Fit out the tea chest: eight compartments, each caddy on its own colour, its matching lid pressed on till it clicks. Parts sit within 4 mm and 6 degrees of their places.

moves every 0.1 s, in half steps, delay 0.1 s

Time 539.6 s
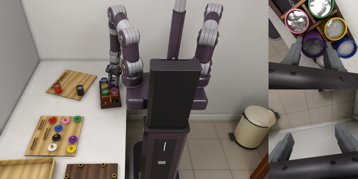C542 R611743558500600501400500501094e603620535 L464751542490598486420500560048e475627539

L500524497
L501510498
hold
hold
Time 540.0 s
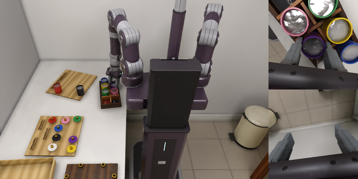C542 R611743558500600501400500501094e603620535 L464754541489598486420500560048e475629539

hold
L500502500500500500510
L501502498500500500507
hold
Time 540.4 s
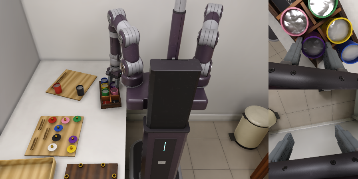C542 R611743558500600501400500501094e603620535 L464755541489598485420500560055e474630539

hold
L498488499
L498472499
L500448500
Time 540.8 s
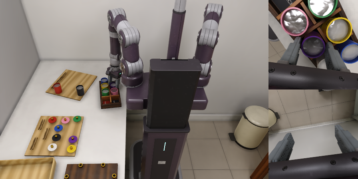C542 R611743558500600501400500501094e603620535 L463752542489598486420500560055e475627539

L501422498
L478422497500502500500
L436444497500504500500
L403470495498508499500
